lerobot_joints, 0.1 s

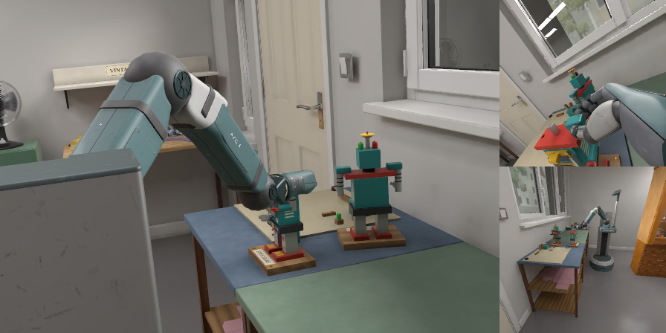R joints 46 43 94 -34 79, 614 -517 218, 95 -13 -29, -13 -99 1, 17, tips 15 29 124, 24 62 125, 6 62 125. Torso joints 555. Base. Camera -611 -80 557, 94 -26 -22, -28 -96 -8
{"j1.pos": 45.8, "j2.pos": 43.3, "j3.pos": 94.1, "j4.pos": -34.2, "j5.pos": 79.0, "grip.pos": 18, "thumb_x.pos": 15.2, "thumb_y.pos": 29.5, "thumb_z.pos": 124.2, "index_x.pos": 23.7, "index_y.pos": 61.7, "index_z.pos": 125.3, "middle_x.pos": 6.3, "middle_y.pos": 61.8, "middle_z.pos": 124.8, "t1.pos": 555.3, "forward.pos": 0.0, "left.pos": 0.0, "turn_left.pos": 0.0}

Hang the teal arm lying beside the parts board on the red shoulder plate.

{"j1.pos": 45.7, "j2.pos": 44.1, "j3.pos": 94.0, "j4.pos": -35.5, "j5.pos": 79.2, "grip.pos": 2, "thumb_x.pos": 16.9, "thumb_y.pos": 40.6, "thumb_z.pos": 121.2, "index_x.pos": 22.6, "index_y.pos": 55.3, "index_z.pos": 123.5, "middle_x.pos": 6.1, "middle_y.pos": 57.6, "middle_z.pos": 123.7, "t1.pos": 555.3, "forward.pos": 0.0, "left.pos": 0.0, "turn_left.pos": 0.0}
